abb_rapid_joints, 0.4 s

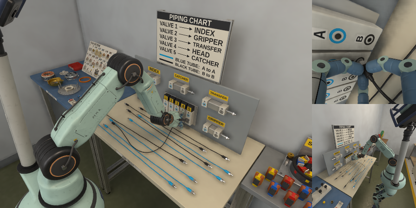R joints 5 40 110 -18 -33 -158, 653 -19 70, 82 9 -56, -57 15 -81, 8, tips 0 -10 130, 12 5 132, -12 5 132. Torso joints 289. Base. Camera -125 -561 799, 61 58 -55, 69 -72 0
MoveAbsJ [5.1,39.8,109.9,-18.0,-33.4,-158.5], vmax, fine, tool0;
g_MoveTo 7.9;
Set_thumb [0.0,-9.7,129.6];
Set_index [11.9,5.3,131.7];
Set_middle [-12.0,5.3,131.8];
Set_torso [288.5];
Set_base [0.0,0.0,0.0];

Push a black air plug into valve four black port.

MoveAbsJ [5.1,39.8,110.0,-18.0,-33.5,-158.5], vmax, fine, tool0;
g_MoveTo 17.4;
Set_thumb [0.0,-14.3,129.6];
Set_index [15.4,7.4,131.7];
Set_middle [-15.9,7.4,131.7];
